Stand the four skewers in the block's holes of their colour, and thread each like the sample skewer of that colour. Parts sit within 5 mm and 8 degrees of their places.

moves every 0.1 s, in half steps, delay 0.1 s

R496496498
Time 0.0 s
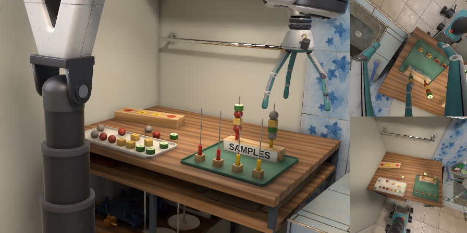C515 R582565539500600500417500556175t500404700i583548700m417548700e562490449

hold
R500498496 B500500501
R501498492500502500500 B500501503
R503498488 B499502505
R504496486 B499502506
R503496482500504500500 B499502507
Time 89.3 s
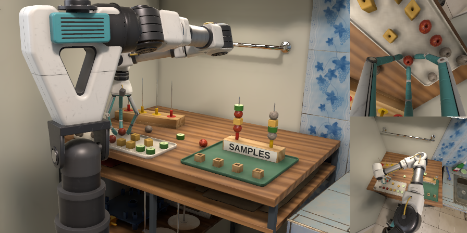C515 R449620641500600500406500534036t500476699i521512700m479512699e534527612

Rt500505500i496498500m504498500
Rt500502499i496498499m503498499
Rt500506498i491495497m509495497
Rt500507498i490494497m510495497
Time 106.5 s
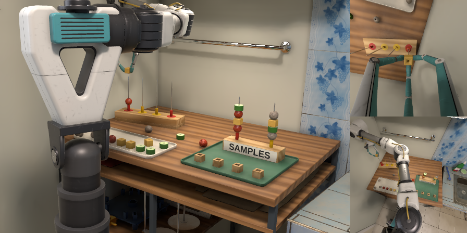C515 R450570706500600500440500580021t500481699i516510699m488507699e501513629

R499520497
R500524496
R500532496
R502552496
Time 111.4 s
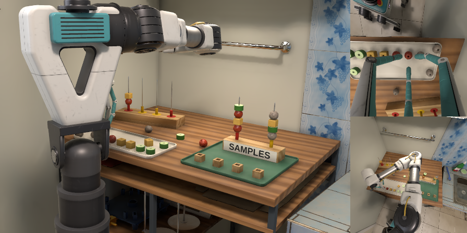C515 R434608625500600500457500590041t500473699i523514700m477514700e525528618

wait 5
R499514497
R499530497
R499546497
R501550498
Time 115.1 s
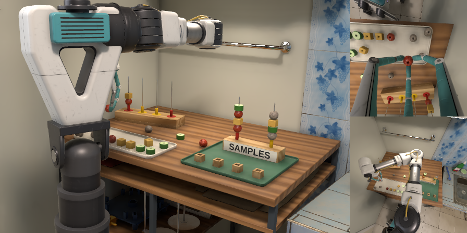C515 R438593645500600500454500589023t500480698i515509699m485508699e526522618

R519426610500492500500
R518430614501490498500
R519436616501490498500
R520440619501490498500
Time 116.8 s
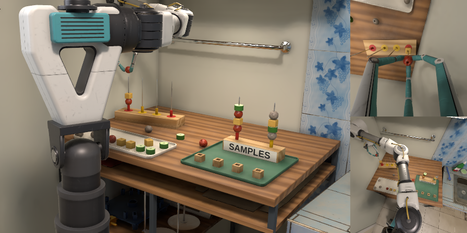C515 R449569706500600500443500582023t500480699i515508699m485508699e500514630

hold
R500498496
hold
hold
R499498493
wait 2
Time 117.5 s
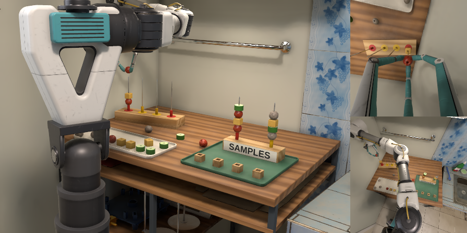C515 R449569705500600500443500582024t500480699i515508699m485508699e500514630

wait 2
R502502496
R504508495
R504514495
R502516496
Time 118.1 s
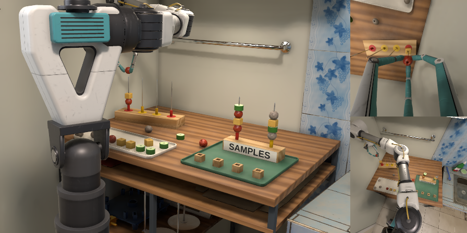C515 R449570705500600500443500582024t500480699i515508699m485508699e501515629

R500518496
R499522497
R499538497
R499556497
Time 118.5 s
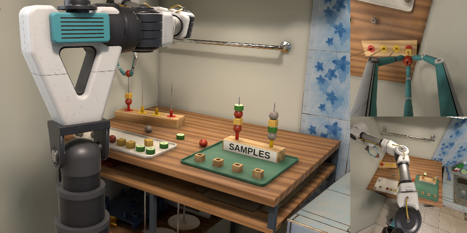C515 R449574705500600500443500582024t500480699i515508699m485508699e501516629

R499572497
R499576497t500510497i491490496e500526500
R499562497
R500544496
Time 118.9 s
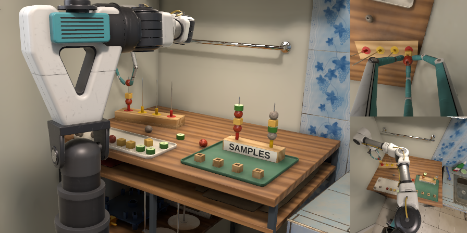C515 R449585705500600500443500582024t500479699i515508699m485508699e502520629

R498522495
hold
hold
R499496497
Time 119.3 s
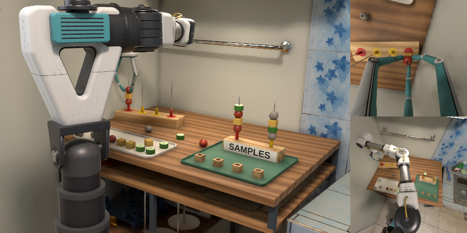C515 R449591705500600500443500582024t500479699i516507699m485507699e502522629

hold
Rt500508498i492494497m507495498
Rt500503499i497498499m502498499
Rt500499500i501500500m499500500
Rt500499500i501500500m499501500
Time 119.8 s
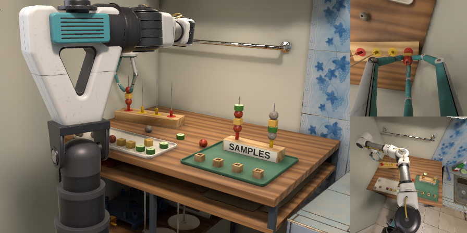C515 R449591705500600500443500582026t500478699i516508699m484508699e502522629

Rt500498500i502500500m499501500
Rt500498500i502501500m498501500
Rt500495500i506503500m494503500
Rt500495500i506504500m494504500
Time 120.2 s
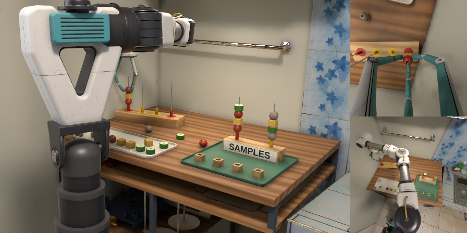C515 R449591705500600500443500582032t500475699i519509699m481510699e502522629

Rt500498500i504504500
Rm498502500
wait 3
Rt500500501
hold
R499496497
hold
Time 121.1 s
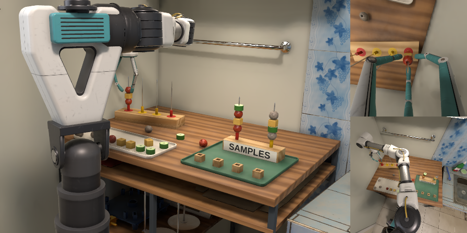C515 R449591705500600500443500582041t500473700i523513699m477513699e502522629

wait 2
R500474496
R500450496m499501501
R502432494
R506432485i501501500m499501500
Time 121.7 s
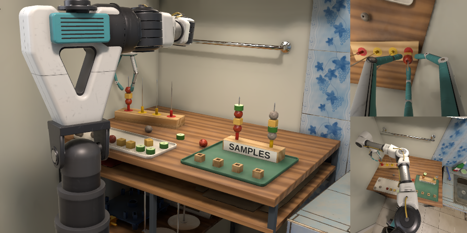C515 R449588705500600500443500582041t500473700i523513699m477513699e502521629

R519448456
R530462424
R541480391e607498458
R542494373e612500449
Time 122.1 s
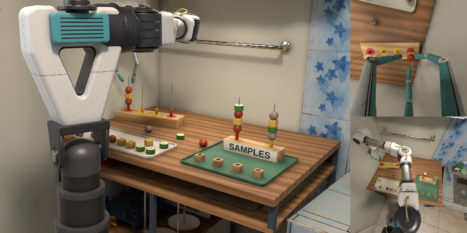C515 R451579700500600501443500582043t500473700i524514699m476514699e508518627

R543510366e610498444
R547522366
R560534373
R569542381
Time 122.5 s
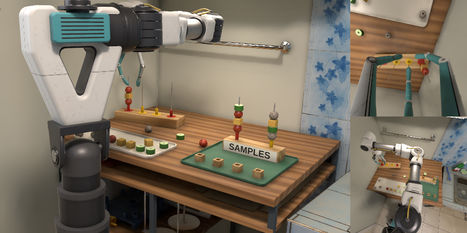C515 R459580678501600502443499582043t500473700i524514699m476514699e528518617

R581548393
R588552403
R596554415
R604556422
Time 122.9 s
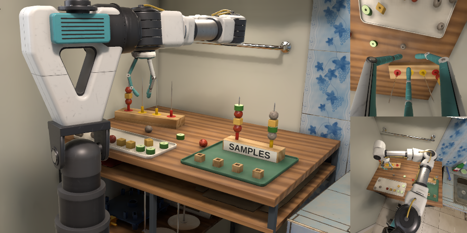C515 R474589658500600501443499582043t500473700i524514699m476514699e549517599

R607558430
R610558433
R604558437e559476401
R597556439
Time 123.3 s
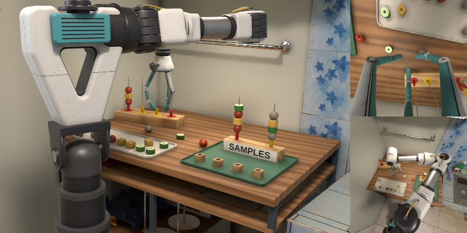C515 R492600646500600501443500582043t500473700i524514699m476514699e561512581

R571544449
R547530461
R523514477
R510506487
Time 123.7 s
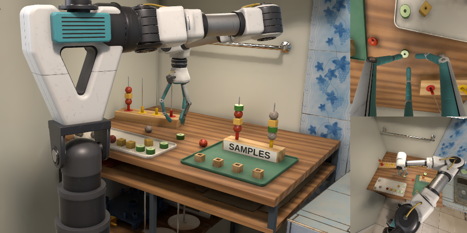C515 R504607638500600500443500582043t500473700i524514699m476514699e565510573

hold
hold
hold
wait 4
R502514496
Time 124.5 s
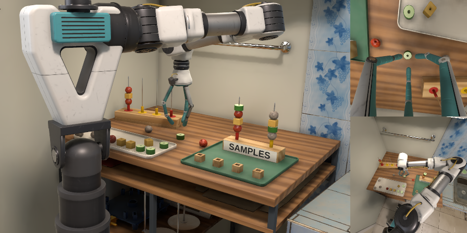C515 R505608637500600500443500582043t500473700i524514699m476514699e565510571

R504534495
R506552496
R506558496
R502552496
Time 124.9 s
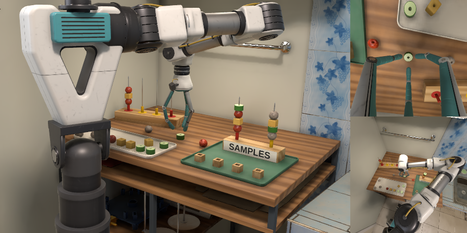C515 R506614637500600500443500582043t500473700i524514699m476514699e565510572

R500542496
R499524497
hold
hold
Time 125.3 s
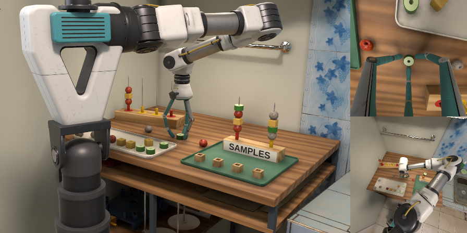C515 R506621636500600500443500582043t500473700i524514699m476514699e564510575

Rt500503500i498499500m502499500
Rt500506500i496498500m504498500
hold
Rt500506500i496498500m504498500
Rt500506500i496498500m504498500
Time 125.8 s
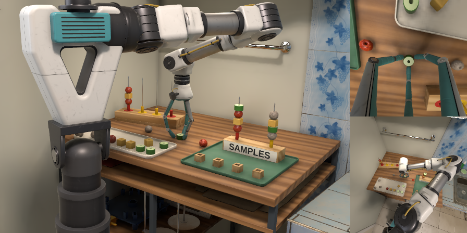C515 R506621636500600500443500582035t500478700i521512699m479512699e564510575

Rt500506500i496498500m504498500
Rt500506499i496498500m504498500
Rt500503499i497498499m503498499
Rt500507497i491494497m508494497
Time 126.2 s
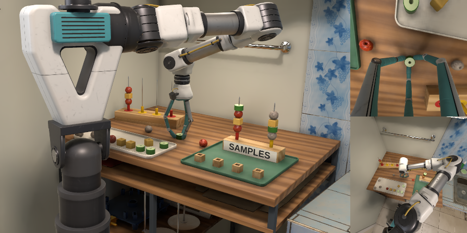C515 R506621636500600500443500582027t500483700i519512700m482511700e564510575

Rt500510496i486491495m514491495
Rt500511496
hold
Rm513493495
